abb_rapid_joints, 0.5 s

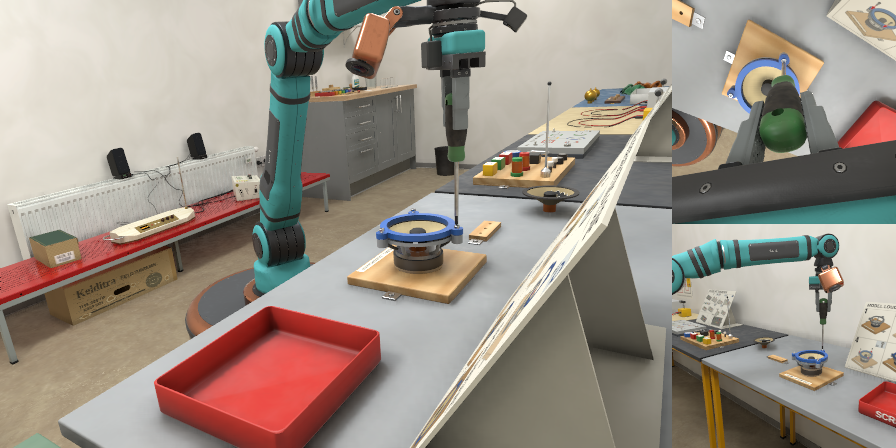R joints 6 20 66 0 94 112, 851 -77 260, 0 0 -100, 88 -47 0, 32. Camera 1368 -647 346, -80 53 -30, 57 82 -8
MoveAbsJ [5.6,20.0,65.7,0.2,94.2,112.1], vmax, fine, tool0;
g_MoveTo 31.7;

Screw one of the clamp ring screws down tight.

MoveAbsJ [5.5,20.2,65.1,-0.1,94.6,48.4], vmax, fine, tool0;
g_MoveTo 22.4;
